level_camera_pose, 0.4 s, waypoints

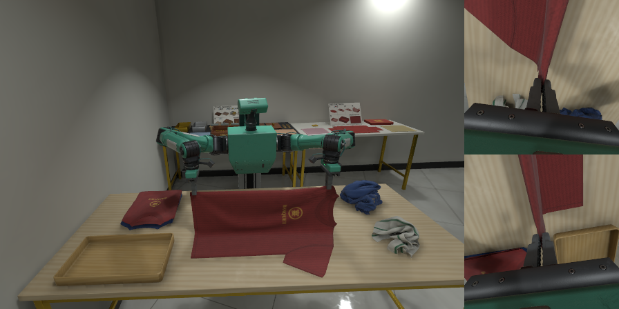R -194 555 1014, 1 100 -2, 2 -2 -100, 5. L 430 552 1026, 1 100 -2, -3 3 100, 4. Base. Camera 797, -1 35 94, 100 3 0
R452639504501600498502498400005 L607638507501600498497503600004 B500500500

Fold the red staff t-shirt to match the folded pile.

R451648513501600490502490400000 L607648516501600491497509600006
